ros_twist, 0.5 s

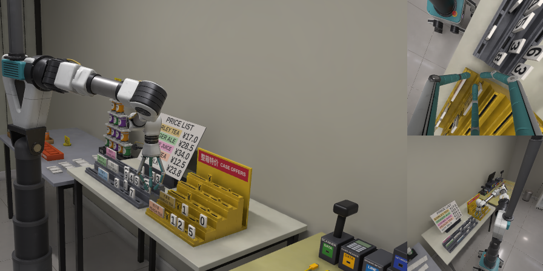R 352 -367 115, 2 0 -100, 97 -25 2, 27, tips 0 -20 199, 17 11 199, -17 10 199. Base. Camera -898 -1525 774, 79 56 -24, 59 -80 6

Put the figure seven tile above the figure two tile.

twist: {linear: {x: 0.025, y: 0.185, z: -0.034}, angular: {x: 0.00, y: 0.02, z: 0.00}}
gripper: {position: 0.028}
thumb: {thumb_x: 0.000, thumb_y: 0.000, thumb_z: 0.000}
index: {index_x: 0.000, index_y: 0.000, index_z: 0.000}
middle: {middle_x: 0.000, middle_y: 0.000, middle_z: 0.000}
cmd_vel: {linear: {x: 0.000, y: 0.000}, angular: {z: 0.000}}
